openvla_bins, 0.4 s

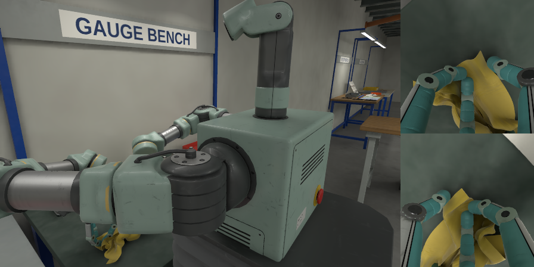R -186 279 855, 0 96 26, 75 18 -64, 21, tips 0 -35 153, 8 5 147, -8 5 146. L -299 319 715, 2 97 26, -75 -16 64, 23, tips 0 39 150, 8 -4 146, -8 -4 146. Base. Camera 1372, 0 -97 -26

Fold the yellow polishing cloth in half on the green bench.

128 128 128 128 128 128 44 128 113 128 128 128 128 128 128 128 128 128 128 128 128 128 44 128 128 128 128 128 128 128 128 128 128 128 128
